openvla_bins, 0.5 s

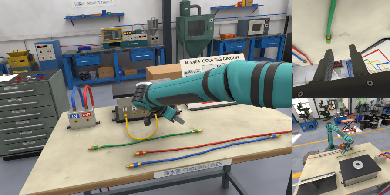R 148 101 882, 69 45 56, -48 -29 83, 30. Camera 1344, -7 -93 -36

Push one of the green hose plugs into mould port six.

136 129 125 129 136 131 70
